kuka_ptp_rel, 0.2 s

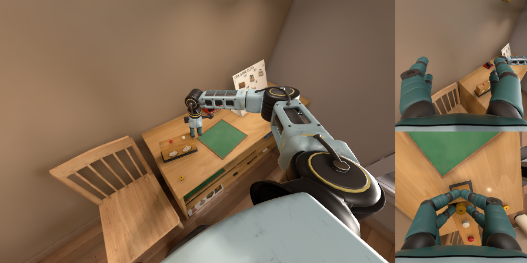R joints 79 52 -94 86 -96 76 58, 516 -292 129, 0 0 -100, -92 40 0, 0, tips 18 -8 128, 19 5 127, -19 17 131, -19 -18 131. L joints 25 55 21 141 -99 66 -75, 436 197 561, 78 -60 -14, -61 -79 -1, 112, tips 19 66 131, 19 -66 131, -19 -66 131, -19 66 131. Torso joints 776. Base. Head -33 48. Camera 119 -43 674, 55 -37 -75, -55 -83 0

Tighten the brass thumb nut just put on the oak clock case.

R: PTP_REL {A1 0.95, A2 0.35, A3 -1.23, A4 2.00, A5 0.11, A6 -0.31, A7 25.37}
R: GRIP(5.2)
R: SET_thumb({thumb_x 0.0, thumb_y -4.3, thumb_z 2.0})
R: SET_index({index_x 0.0, index_y 6.0, index_z 2.7})
R: SET_middle({middle_x 0.0, middle_y 6.5, middle_z 2.6})
R: SET_ring({ring_x 0.0, ring_y -6.9, ring_z 2.9})
L: PTP_REL {A1 0.34, A2 0.20, A3 -0.13, A4 -0.15, A5 0.14, A6 0.01, A7 0.12}
SET_torso({t1 -1.2})
